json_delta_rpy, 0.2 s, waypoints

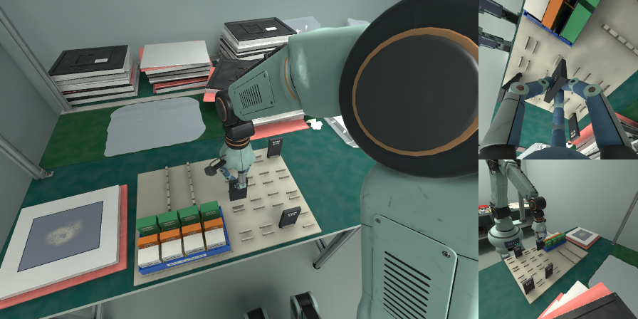R 407 98 922, -5 2 -100, 100 1 -5, 9, tips 0 -16 147, 8 6 145, -9 6 145. Base. Camera 52 189 1437, 63 -17 -75, -26 -96 0

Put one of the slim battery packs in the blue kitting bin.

{"arm": {"position": {"x": -2.6, "y": 17.3, "z": 38.0}, "rotation": {"roll": -0.1, "pitch": 0.3, "yaw": 0.0}, "grip": 0.00, "thumb": {"thumb_x": 0.0, "thumb_y": 8.9, "thumb_z": -4.2}, "index": {"index_x": -2.1, "index_y": -6.8, "index_z": -2.0}, "middle": {"middle_x": 2.0, "middle_y": -5.9, "middle_z": -2.1}}, "base": {"forward": 0.0, "left": -0.1, "turn_left": 0.0}}
